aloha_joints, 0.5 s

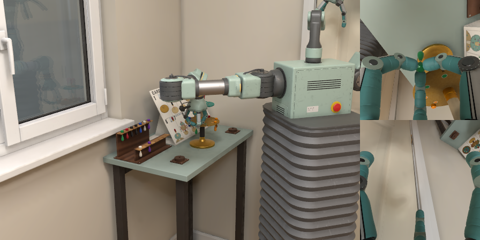R joints 2 146 74 100 -80 132 154, 206 -160 616, 42 0 -91, 65 70 30, 142, tips 0 -82 147, 71 41 147, -71 41 147. L joints 94 91 -97 135 -127 98 68, 321 408 130, 15 -1 -99, 59 81 8, 10, tips 0 13 131, 11 -6 132, -12 -6 132. Torso joints 391. Base. Camera -1546 959 729, 93 -23 -28, -25 -97 -2
[1.648, 1.585, -1.688, 2.357, -2.219, 1.713, 1.193, 0.07, 0.000, 0.013, 0.131, 0.011, -0.006, 0.132, -0.012, -0.006, 0.132, 0.043, 2.553, 1.295, 1.749, -1.391, 2.298, 2.685, 1.00, 0.000, -0.082, 0.147, 0.071, 0.041, 0.147, -0.071, 0.041, 0.147, 0.391, 0.000, 0.000, 0.000]

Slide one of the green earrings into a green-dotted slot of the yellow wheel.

[1.615, 1.448, -1.698, 2.475, -2.306, 1.702, 1.540, 0.00, 0.000, 0.009, 0.128, 0.003, -0.002, 0.127, -0.004, -0.002, 0.127, 0.040, 2.547, 1.305, 1.770, -1.381, 2.283, 2.711, 1.00, 0.000, -0.082, 0.147, 0.071, 0.041, 0.147, -0.071, 0.041, 0.147, 0.395, 0.000, 0.000, 0.000]
